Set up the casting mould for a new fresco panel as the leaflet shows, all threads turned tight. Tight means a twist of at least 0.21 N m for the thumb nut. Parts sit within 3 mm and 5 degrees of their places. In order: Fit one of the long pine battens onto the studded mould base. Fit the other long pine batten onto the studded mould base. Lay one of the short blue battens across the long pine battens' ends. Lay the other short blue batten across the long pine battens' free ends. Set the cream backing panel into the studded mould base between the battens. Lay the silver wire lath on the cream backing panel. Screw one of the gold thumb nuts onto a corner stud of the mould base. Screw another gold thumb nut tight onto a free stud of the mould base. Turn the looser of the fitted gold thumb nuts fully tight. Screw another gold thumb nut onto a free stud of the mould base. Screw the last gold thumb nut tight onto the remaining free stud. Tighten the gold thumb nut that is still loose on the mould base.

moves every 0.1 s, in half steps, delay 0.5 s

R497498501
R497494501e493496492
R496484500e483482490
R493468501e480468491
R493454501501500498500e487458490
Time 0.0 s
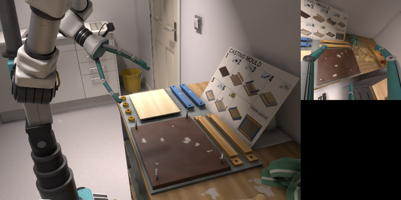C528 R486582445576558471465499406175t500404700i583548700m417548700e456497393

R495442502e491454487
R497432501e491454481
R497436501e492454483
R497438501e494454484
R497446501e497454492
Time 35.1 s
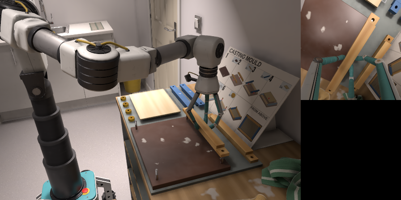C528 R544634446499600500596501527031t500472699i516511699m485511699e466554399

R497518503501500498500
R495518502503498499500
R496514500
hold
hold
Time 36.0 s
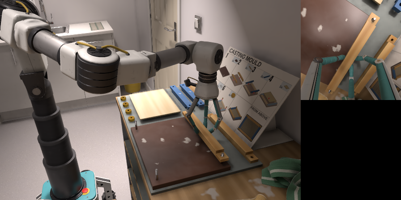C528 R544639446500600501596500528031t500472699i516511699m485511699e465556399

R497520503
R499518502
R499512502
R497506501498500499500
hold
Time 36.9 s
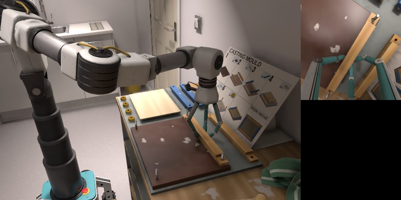C528 R545644446500600501596500528031t500472699i516511699m486511698e466556399

R501496503t500505499i497496499m504496499
R501496503t500499500i503501501m496501501
Rt500498500i505501501m495501501
Rt500498500i505501501m495501500
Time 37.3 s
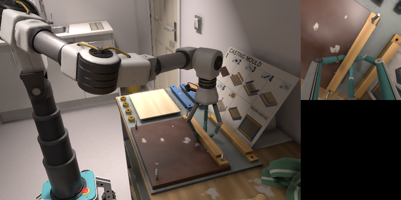C528 R545644446500600501596500528030t500472699i516511698m486511698e466557400

Rt500498500i504501500m496501500
Rt500495500i507504500m493504500
Rt500490500i513507501m485507501
Rt500499500i506502501m493503501
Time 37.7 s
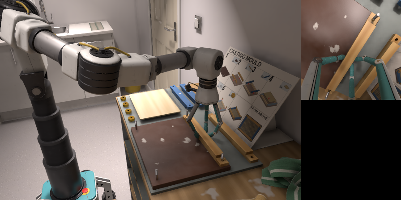C528 R545644446500600501596500528030t500470699i515511698m487511698e466557400

R499488502i503501500m496501500
R501476503t500505500i500499500m500499500
R518454508m499500500
R538436513
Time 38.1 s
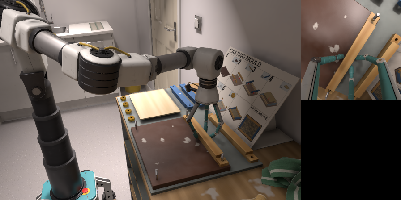C528 R545644446500600501596500528044t500466699i522514699m480514699e466557400

R571438524t500501500
R594454530
R603484534
R598508532498502499500
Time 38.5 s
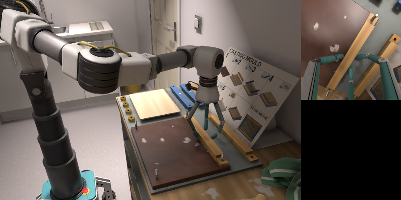C528 R545642446500600501596500528052t500467699i528516699m473516699e466556400

R572522524
R548522515
R525514507
hold
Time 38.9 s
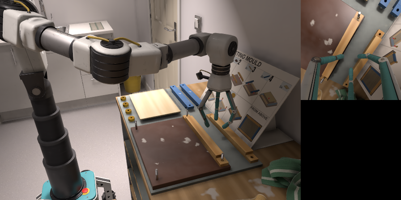C528 R558633450500600501596500528052t500467699i528516699m473516699e472554409

R500498500498500499500
hold
R495496502
hold
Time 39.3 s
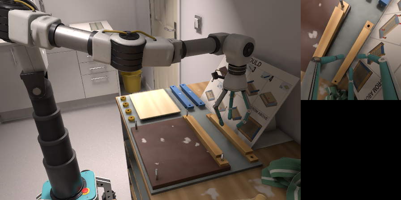C528 R571637453499600501596501527052t500467699i528516699m473516699e481554429

hold
hold
R493496501
hold
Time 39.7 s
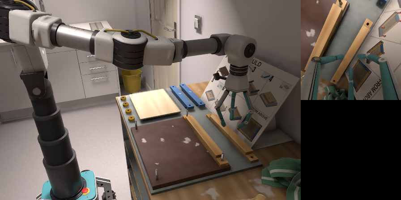C528 R572637453499600500596501527052t500467699i528516699m473516699e482554433

hold
hold
hold
R495506502
R495518502
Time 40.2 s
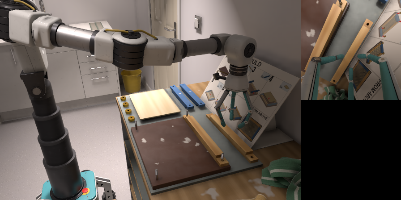C528 R572637453499600500596501527052t500467699i528516699m473516699e482554433

R495536502
R495546502
R495546502
R495536502
R495520502
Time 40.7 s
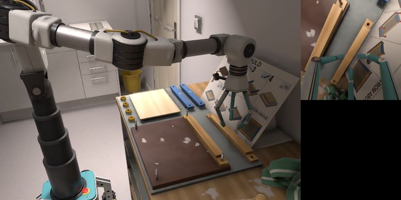C528 R571638453499600500596501527052t500467699i528516699m473516699e482554432

R494510499
hold
hold
R495496502
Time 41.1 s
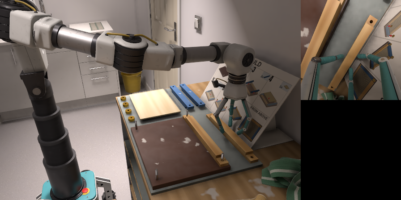C528 R571646454499600500596501527052t500467699i528516699m473516699e482558435

Rt500505500i496498500m504497500
hold
Rt500505500i496498500
Rt500504500i496498500m504498500
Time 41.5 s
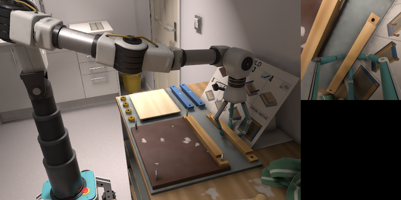C528 R571648453499600500596501527052t500467699i528516699m473516699e482559437

Rt500499500i496498500
Rt500499500i496498500m504498500
Ri501500500m504497500
hold
Rm504497500
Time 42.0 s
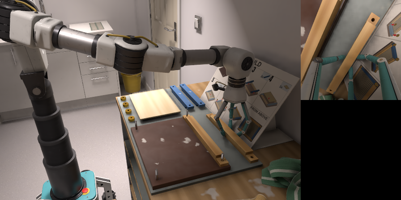C528 R571648453499600500596501527042t500472699i524514699m476514699e482559437

Rm504497500
Rm504496500
Rm505496500
Rm505496499
Rt500502500i498499500m502497499
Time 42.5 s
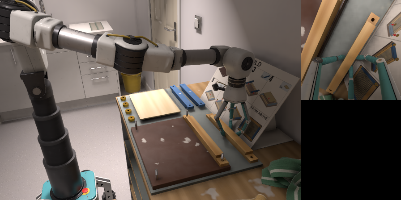C528 R572648453499600500596501527039t500471700i523513699m481512700e482559437

Rt500507498i493496498m506495497
Rt500509498i491495498m507494497
Rt500509498i493496498m507493497
Ri497496499m506492497
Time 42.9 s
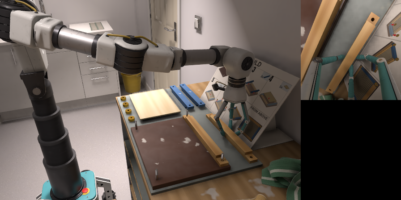C528 R572648453499600500596501527037t500470700i523513699m484511700e482559437

Ri500496500m505492498
hold
Ri500496499m504491498
hold
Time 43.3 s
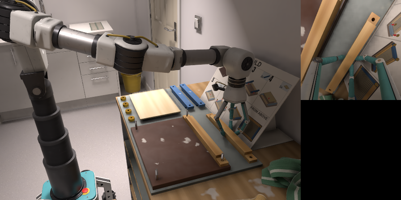C528 R571648453499600500596501527030t500472699i517511698m487510699e482559437

R495488502e501488503
R495474502m503491498e503484495
R489450499e499476473
R480422495
R457404489
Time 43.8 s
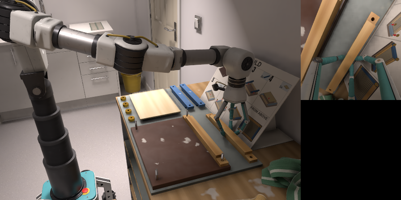C528 R571648453499600500596501527030t500472699i517510698m488510699e482559437

R425402481
R391420470i501496500m502491498
R364448462
R348472457e411486354
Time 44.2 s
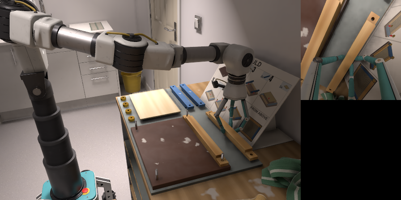C528 R571644453500600500596500527030t500471699i517510698m488510699e482557434

R339488457
R337494456
R335500457501498503500
R336498455
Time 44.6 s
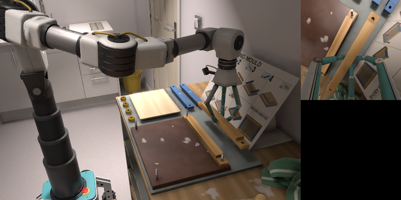C528 R559629450500600500596500527030t500471699i517510698m488510699e476552415

R337498456
R345498460
R356502463
R382504470
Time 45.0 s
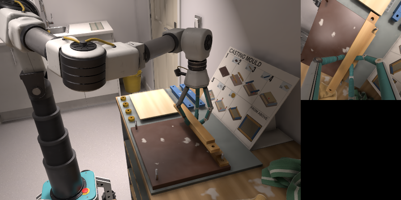C528 R532627442501600500596499527030t500471699i517510698m488510699e460550390

R413506478
R449504487
R476502495
hold
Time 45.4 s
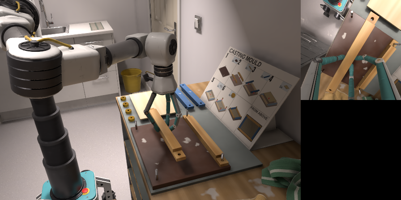C528 R505627435501600500596499528030t500471699i517510698m488509699e441544374

hold
hold
hold
hold
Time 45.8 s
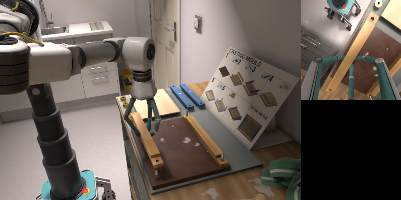C528 R491628431500600500596500528030t500471699i517510698m488509699e428539367

R501496503
hold
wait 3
R497500501
R499504502500502500500
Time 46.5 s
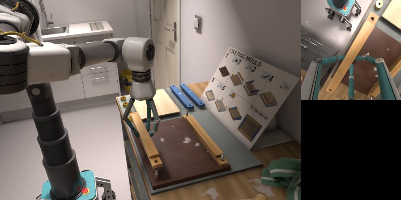C528 R491629431500600500596500528030t500471699i517510698m488509699e428538367

R500508500
R500512500501504503500
R498514499
R497516501
R497518501
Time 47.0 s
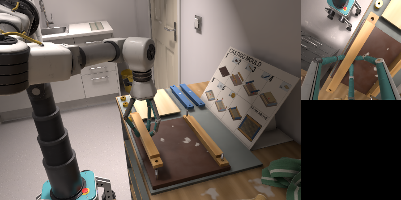C528 R491629431500600500596500528030t500471699i517510698m488509699e428539367

R497520501
R497524501
R497528501
R497528503
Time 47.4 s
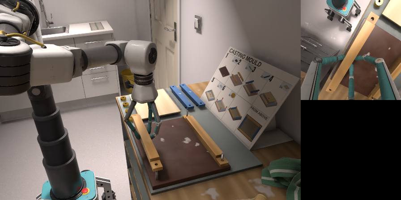C528 R491631431498600501597501526030t500471699i517510698m488509699e429539367

R497522503
R497512503
hold
hold
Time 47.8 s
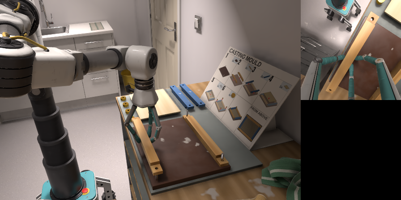C528 R491635430498600501597501526030t500471699i517510698m488509699e429540367

hold
R497504501
R497512501
R497520501
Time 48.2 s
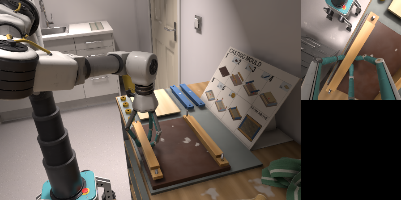C528 R491639431498600501597501526030t500471699i517510698m488509699e430542368

R497520501
R497512501
R497504501
hold
hold
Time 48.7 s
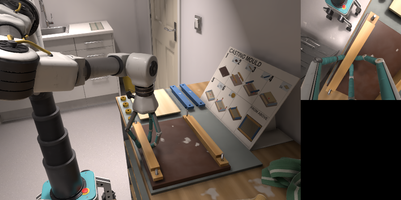C528 R491641430499600501597501526030t500471699i517510698m488509699e430542368

hold
R495498502t500505499i500498500m501496499
R493498501t500501500i499500500m500500501
Rt500499500i501500500m499500500
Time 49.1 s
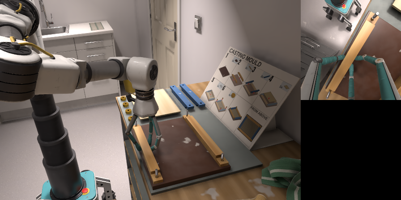C528 R491644430498600501597501526030t500471699i517510698m488509699e431543368

Rt500498500i502500500m498500500
R496498500t500497500i503501500
Rt500497500i504501500m497500500
Rt500492500i511505501m486505500
Rt500491500i512506501m478509500
Rt500495500m480508499
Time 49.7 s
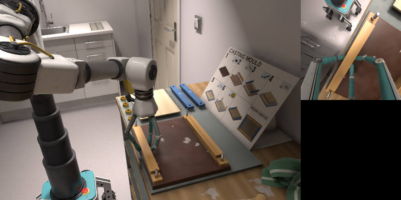C528 R491644430499600501597501526032t500470700i517511698m487511700e430543368

R498492504t500505500i499500500m497501500
R499480506t500508500i497499500m506497500
R503464517
R512444536m503498500
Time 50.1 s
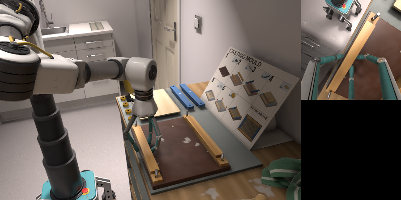C528 R491644430498600501597501526049t500463700i526515699m478514700e430543368

R523436565e541508521
R538444599e573522542
R548460625
R554478641498500499500
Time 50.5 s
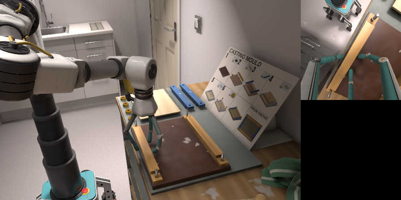C528 R491642431498600501597501526054t500467700i528517699m470517699e430542368

R556490647
R555496648
R555498648
R555496648501498498500e590530616
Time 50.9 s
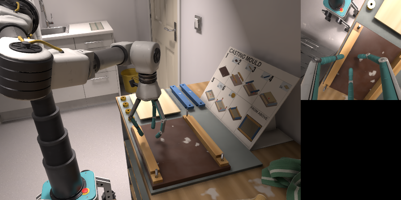C528 R496633442499600501597501526052t500468700i528517699m472516699e437544371

R555496648
R555498648
R555498648
R556498647
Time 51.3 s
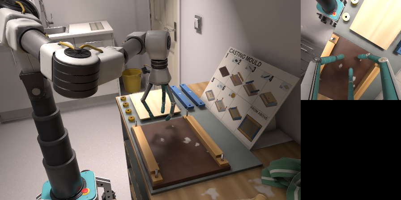C528 R506632467498600500597502526052t500468700i528517699m472516699e456552387

R556498647
R554500646e539500645
R551506638
R545516622500498496500
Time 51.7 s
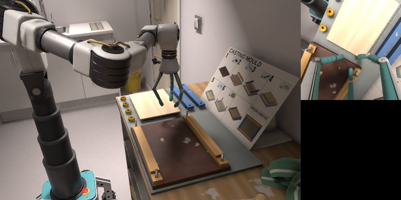C528 R516632492498600500596501527052t500468700i528517699m472516699e472557409

R536526600
R525526571
R515518544
R506510520
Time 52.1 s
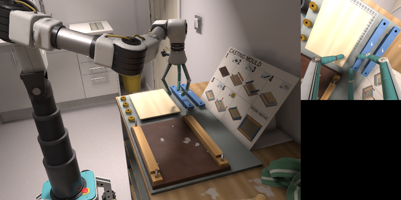C528 R526632517498600500596502527052t500468700i528517699m472516699e481559434

hold
hold
hold
hold
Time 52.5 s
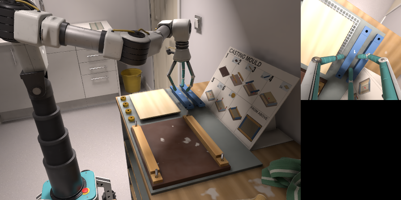C528 R533636533499600499596501527052t500468700i528517699m472516699e483560455

hold
R497508501
R497518501
R496536500
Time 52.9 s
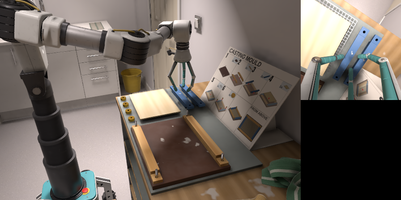C528 R534637535500600500596500528052t500468700i528517699m472516699e483560458

R496548500
R496548500
R497536501
R499520502
R497512501
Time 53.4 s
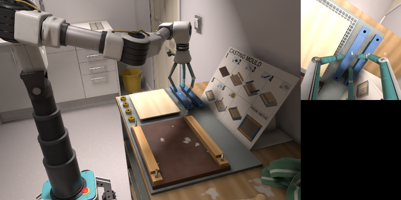C528 R534639535500600500596500527052t500468700i528517699m472516699e483561458

hold
hold
hold
Rt500505500i496497500m504498500
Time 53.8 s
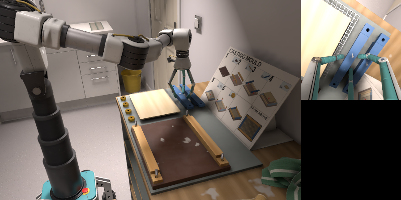C528 R534647535500600500596500528052t500468700i528517699m472516699e481565459

hold
Rt500505500i496497500m504498500
Rt500505500i496498500m504498500
Rt500501500i496498500m504498500
Ri496497500m500499500
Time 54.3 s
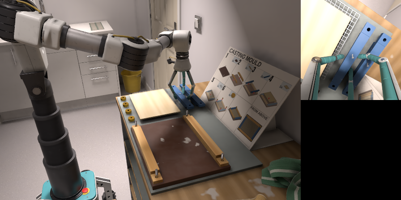C528 R534648535500600500596500528052t500468700i528516699m472516699e481566459

Ri496497500
Rt500503499i499498499m502498499
Rt500508498i495496498m508495498
Rt500510497i493495497m510494497
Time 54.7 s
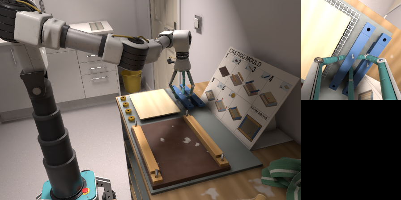C528 R534648535500600500596500528041t500473700i523514700m477514700e481566459

Rt500509498i493494498m507495498
Rt500508498m502495499
Ri497493499m501494500
hold
hold
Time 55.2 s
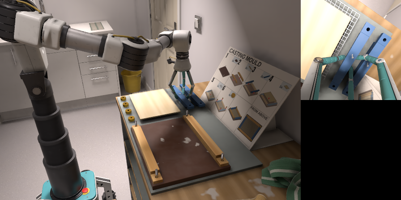C528 R534648535500600500596500528037t500473700i520513699m479513699e481566459

R497484501i498493499m501494499
R497468501e508480497
R497440492500498500500
R496418480500492500500
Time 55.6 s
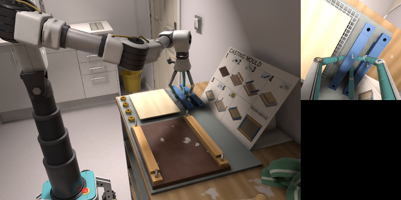C528 R534648535500600500596500528033t500474699i517512699m482512699e481566459

R494408451500482500500i499493499m500493499
R493414420500472500500
R491438386499462502500
R489462365499454502500e488476373
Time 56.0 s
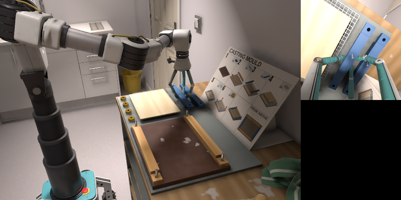C528 R534647535500600500596500527033t500473699i517512699m482512699e482565459

R489482352499450502500e478480367
R489492347499448502500
R487496347500446500500
R487498347500446500500
